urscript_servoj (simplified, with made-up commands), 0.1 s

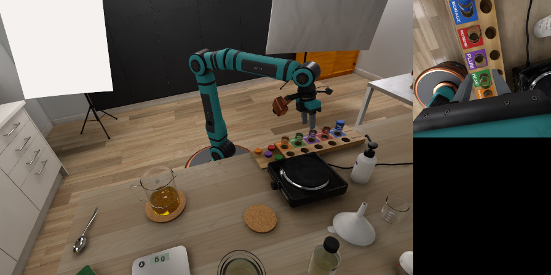R joints -33 -12 106 0 76 126, 485 280 1024, 14 10 -98, 99 -6 14, 44. Base. Camera 1166 -327 1603, -79 17 -59, 28 95 -12
servoj([-0.5805, -0.2156, 1.8415, 0.0082, 1.3349, 2.2076])
rq_move(152)
set_base([0.000, 0.000, 0.0000])

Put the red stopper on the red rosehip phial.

servoj([-0.4726, -0.2693, 1.8849, 0.0171, 1.3800, 2.0984])
